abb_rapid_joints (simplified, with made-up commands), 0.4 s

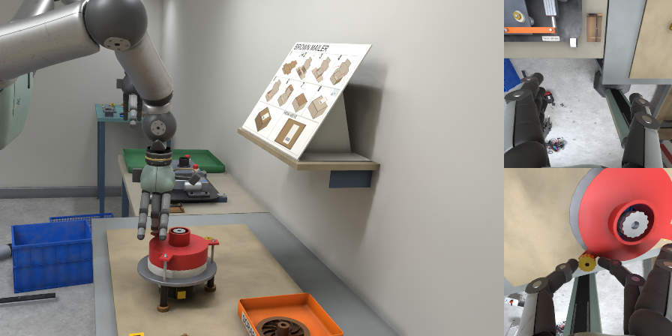R joints 115 33 -127 120 -60 6 -88, 450 -172 156, 1 0 -100, -17 -99 0, 29, tips 0 -24 145, 23 103 129, 0 23 147, -23 102 129. L joints -8 132 7 126 -60 30 -130, 398 392 312, 0 0 -100, 0 -100 0, 126, tips 0 76 145, 23 -74 147, 0 -74 147, -23 -74 147. Torso joints 825. Base. Camera 372 -1280 572, 25 94 -23, 97 -24 8
T_ROB_R: MoveAbsJ [115.1,33.5,-127.1,120.4,-60.3,6.4,-88.5], v10, fine, tool0;
T_ROB_R: g_MoveTo 29.3;
T_ROB_R: Set_thumb [0.0,-24.1,144.9];
T_ROB_R: Set_index [23.0,102.6,129.3];
T_ROB_R: Set_middle [0.0,22.9,146.9];
T_ROB_R: Set_ring [-23.0,102.5,129.3];
T_ROB_L: MoveAbsJ [-8.0,131.8,7.3,126.3,-60.2,30.4,-129.6], v10, fine, tool0;
T_ROB_L: g_MoveTo 126.1;
T_ROB_L: Set_thumb [0.0,75.8,144.9];
T_ROB_L: Set_index [23.0,-74.1,146.5];
T_ROB_L: Set_middle [0.0,-74.1,146.5];
T_ROB_L: Set_ring [-23.0,-74.1,146.5];
Set_torso [824.6];
Set_base [0.0,0.0,0.0];

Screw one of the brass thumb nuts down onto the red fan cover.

T_ROB_R: MoveAbsJ [114.9,33.5,-126.9,120.3,-60.5,6.5,-87.3], v10, fine, tool0;
T_ROB_R: g_MoveTo 23.2;
T_ROB_R: Set_thumb [0.0,-20.6,144.9];
T_ROB_R: Set_index [23.0,101.8,129.6];
T_ROB_R: Set_middle [0.0,18.4,146.9];
T_ROB_R: Set_ring [-23.0,102.5,129.6];
Set_base [0.0,0.1,0.0];
